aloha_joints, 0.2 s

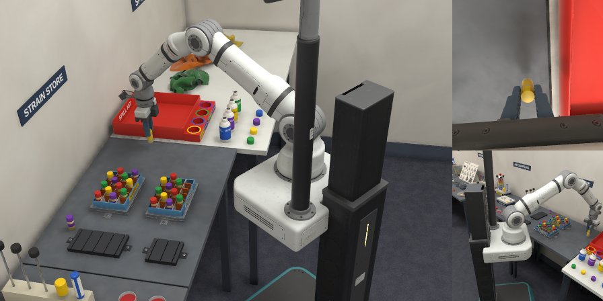R joints -14 54 78 -1 47 -21, 691 153 79, 1 -1 -100, 58 -81 1, 20. Torso joints 532. Base. Camera -846 1051 1190, 63 -52 -57, -66 -75 -4
[-0.241, 0.948, 1.362, -0.011, 0.822, -0.370, 0.19, 0.532, 0.000, 0.000, 0.000]

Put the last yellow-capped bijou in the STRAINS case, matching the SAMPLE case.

[-0.279, 0.805, 1.534, -0.011, 0.797, -0.333, 0.12, 0.532, 0.000, 0.000, 0.000]
